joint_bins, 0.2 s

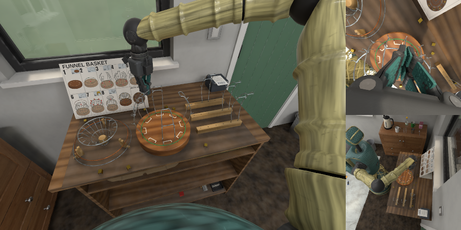R joints 125 23 63 102 -60 -73 28, 696 24 1079, 0 1 -100, 63 -78 -1, 1. Torso joints 607. Base. Head -9 44. Camera 131 -13 1459, 71 -11 -70, -16 -99 0

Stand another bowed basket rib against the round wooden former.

128 128 128 128 128 128 128 37 128 128 128 128 128 128
